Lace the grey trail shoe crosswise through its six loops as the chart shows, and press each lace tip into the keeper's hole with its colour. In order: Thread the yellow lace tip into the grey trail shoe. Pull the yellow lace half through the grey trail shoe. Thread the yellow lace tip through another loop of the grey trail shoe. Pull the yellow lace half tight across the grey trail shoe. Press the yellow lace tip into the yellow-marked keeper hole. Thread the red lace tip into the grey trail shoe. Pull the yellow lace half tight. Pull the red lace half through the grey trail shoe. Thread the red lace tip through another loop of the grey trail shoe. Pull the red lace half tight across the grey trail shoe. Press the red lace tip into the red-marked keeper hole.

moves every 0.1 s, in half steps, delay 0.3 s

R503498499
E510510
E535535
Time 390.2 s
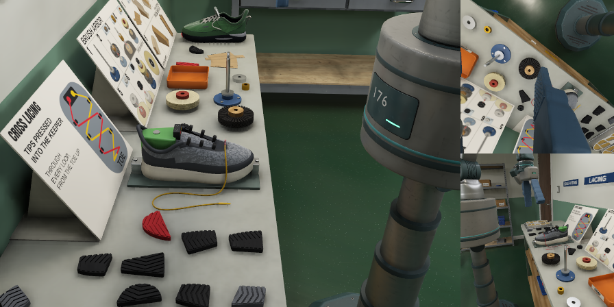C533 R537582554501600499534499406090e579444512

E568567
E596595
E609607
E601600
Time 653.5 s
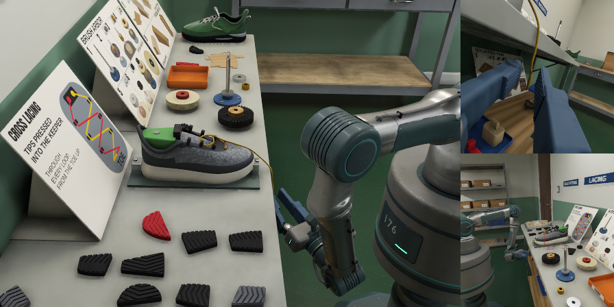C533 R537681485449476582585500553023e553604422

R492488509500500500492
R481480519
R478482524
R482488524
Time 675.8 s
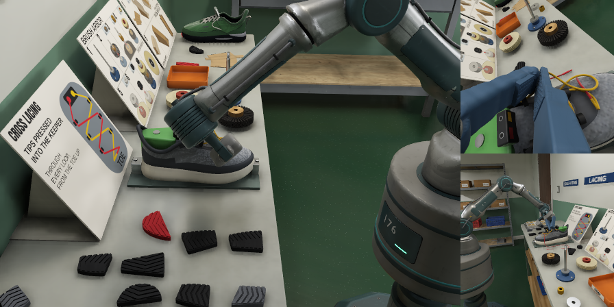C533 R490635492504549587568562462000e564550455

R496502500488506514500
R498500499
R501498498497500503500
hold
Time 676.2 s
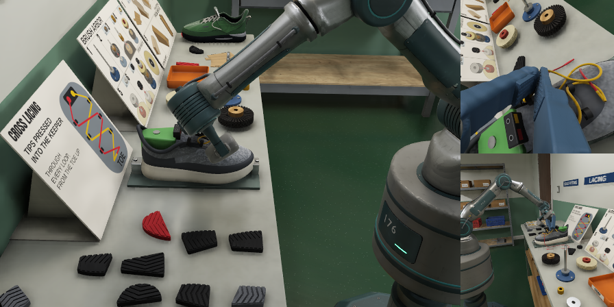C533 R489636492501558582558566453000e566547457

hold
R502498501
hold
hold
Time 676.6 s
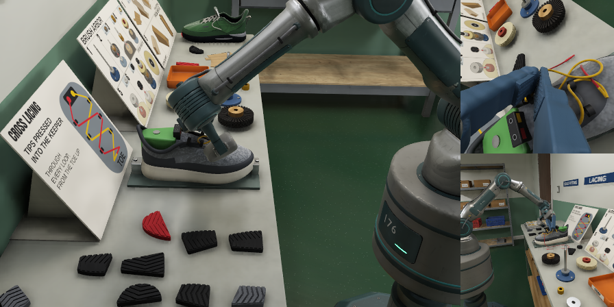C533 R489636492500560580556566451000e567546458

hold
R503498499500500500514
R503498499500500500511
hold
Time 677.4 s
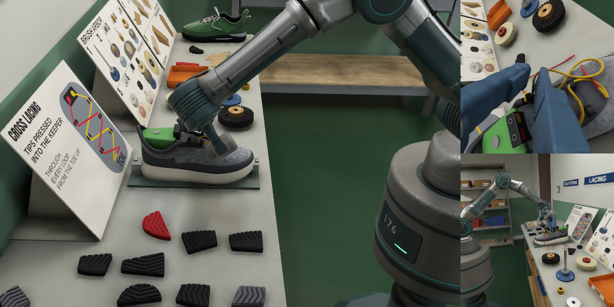C533 R489636492500560580556566451011e567546458

R504488495
R504478491
R503470488
R502464490
R498470495491492496500
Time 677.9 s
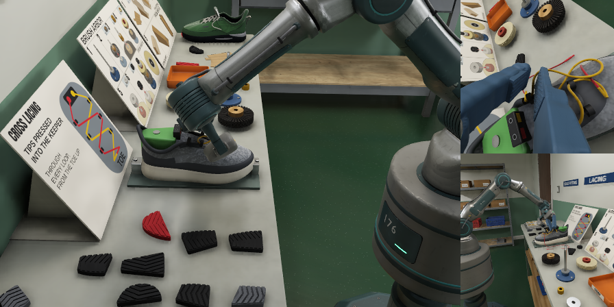C533 R489636492500560580556566451011e567546457

R496478500479482489500
R493486506468472483500
R490494506461466479500
R488498507459464478500
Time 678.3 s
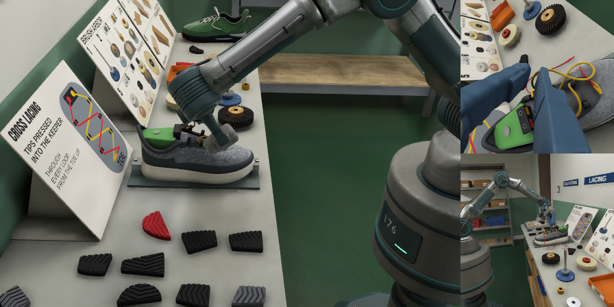C533 R488630489499562579558564450011e570543458

R489498507460464479500
R490496504458464479500
R491494505458466479500
R492496505458466479500
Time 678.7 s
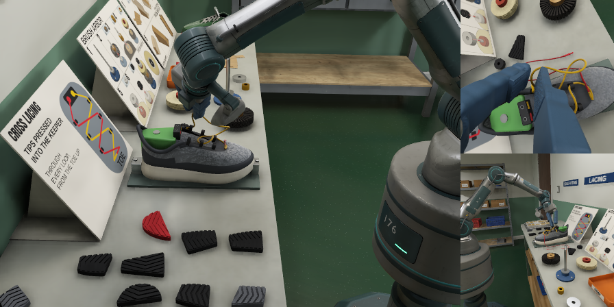C533 R486628490494579562575544451011e576537465

R494496505460466480500
R497496503473476487500
hold
hold
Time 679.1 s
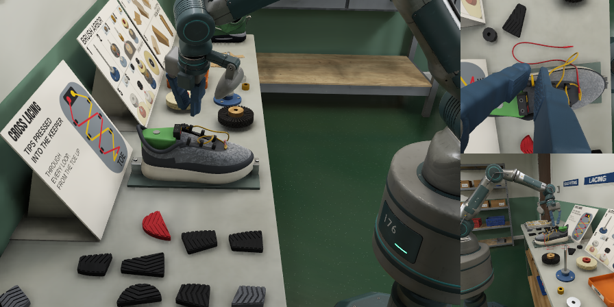C533 R483628491497596529593514466011e576536473

hold
hold
hold
hold
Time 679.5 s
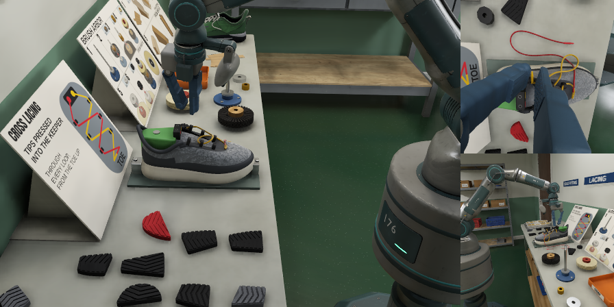C533 R483628492500599517597505475011e574538477

hold
hold
R501518504495486497500
R498538509490474494500
R496546509491474496500
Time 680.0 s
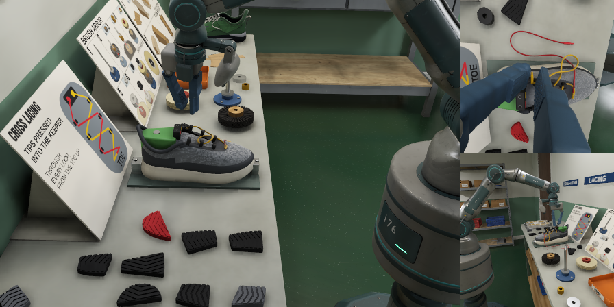C533 R483628492500598517597505475011e574538477

R497540505493480497500
R500532502
R502530500498496500500
R504524498
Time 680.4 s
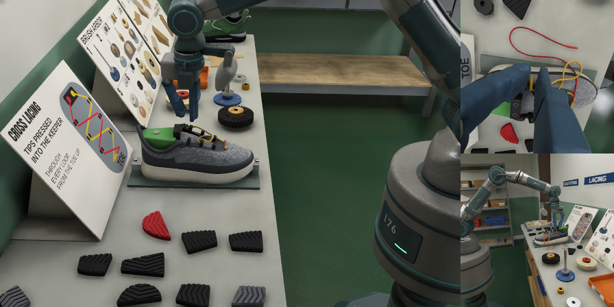C533 R482635493501599512599501488011e572540479

R504520498
R502514498
R500512498
hold
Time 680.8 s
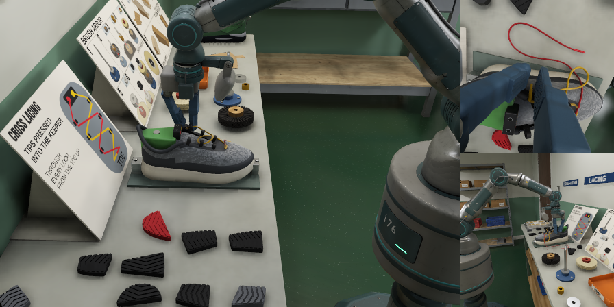C533 R482642494501599510600500494011e570542480

hold
R504496498
hold
R502496498
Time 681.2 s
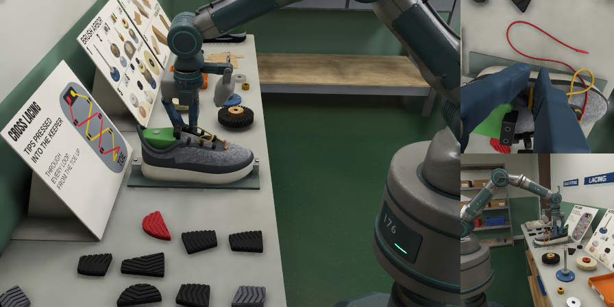C533 R481645494501599510600500493011e569543480

R502494496
R502494494
R502494494
hold
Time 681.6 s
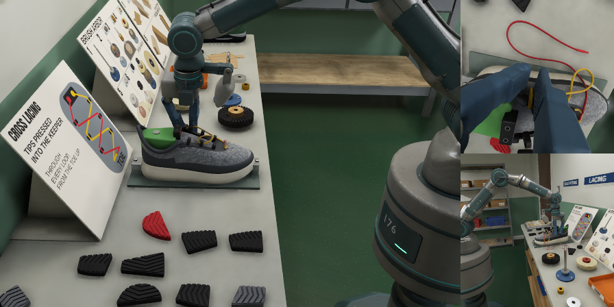C533 R481645493500599510600500493011e569543480

hold
hold
R502496498500500500488
hold
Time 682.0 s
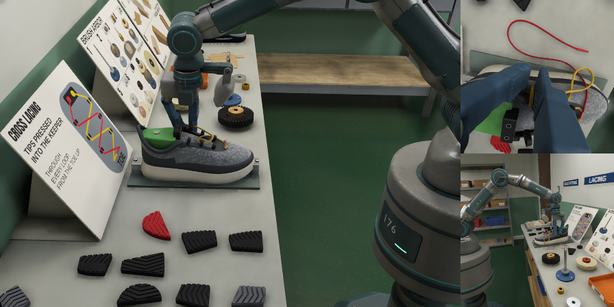C533 R481645493501599510600500494011e569543480

hold
hold
hold
hold
hold
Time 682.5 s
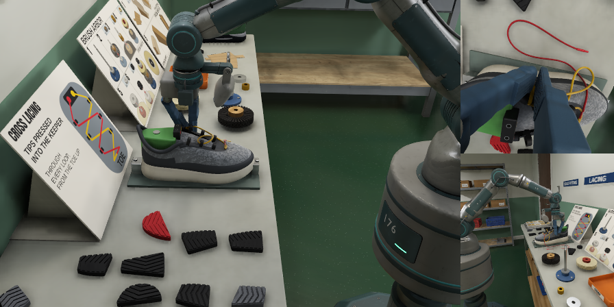C533 R481645493501599511600500494003e569543480

hold
R500492504
R497486510500498500500
R491476515508484501500
R487470513514468501500
